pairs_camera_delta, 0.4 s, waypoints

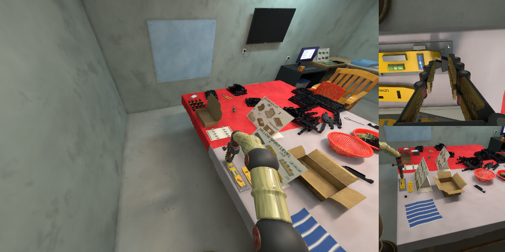R 335 280 1062, 0 75 66, -30 -63 72, 25. Base. Camera 974, 0 -75 -66

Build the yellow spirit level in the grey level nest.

position x=+0 y=+9 z=+5 rotation rx=-0.1 ry=-0.4 rz=-0.3 grip=-9
